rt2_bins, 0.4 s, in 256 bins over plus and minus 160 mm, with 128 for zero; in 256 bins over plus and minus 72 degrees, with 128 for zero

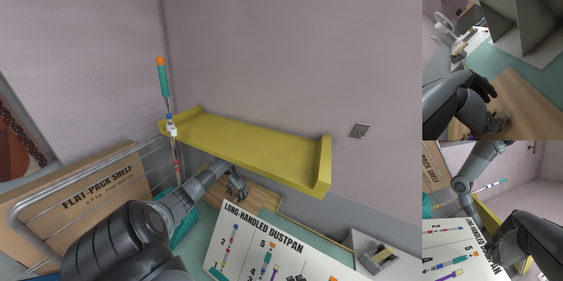R 327 40 1072, 61 60 -52, -3 67 74, 0, tips 15 38 123, 24 48 124, 6 50 124, -13 51 121. L 547 391 887, 0 -1 -100, -14 99 -1, 41, tips 17 -18 124, 26 -76 125, 6 -76 125, -15 -75 121. Head 50 31. Camera 108 69 1554, 55 66 -52, 77 -64 0

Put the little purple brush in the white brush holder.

0 128 128 128 128 128 128 254 128 128 128 128 128 128 128 128 128 128 128 128 129 132 101 129 128 127 145 128 128 128 128 128 128 128 128 128 128 128 128 128 128
